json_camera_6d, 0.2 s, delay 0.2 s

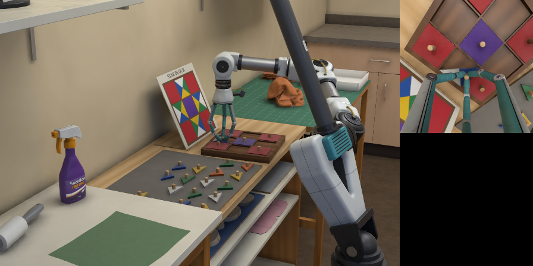R 88 20 2422, 0 95 32, -15 32 -94, 7, tips 0 -9 199, 8 6 199, -9 6 199. Base. Camera 1590, 0 -95 -32
{"arm": {"position": [0.088, 0.020, 2.422], "rotation": [0.989, 0.045, -0.141, -0.148, 0.316, -0.937], "gripper": 0.007, "thumb": [0.000, -0.009, 0.199], "index": [0.008, 0.006, 0.199], "middle": [-0.009, 0.006, 0.199]}, "base": [0.000, 0.000, 0.000]}

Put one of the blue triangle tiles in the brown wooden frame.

{"arm": {"position": [0.088, 0.021, 2.422], "rotation": [0.989, 0.046, -0.141, -0.148, 0.315, -0.938], "gripper": 0.010, "thumb": [0.000, -0.011, 0.199], "index": [0.009, 0.007, 0.199], "middle": [-0.010, 0.007, 0.199]}, "base": [0.000, 0.000, 0.000]}
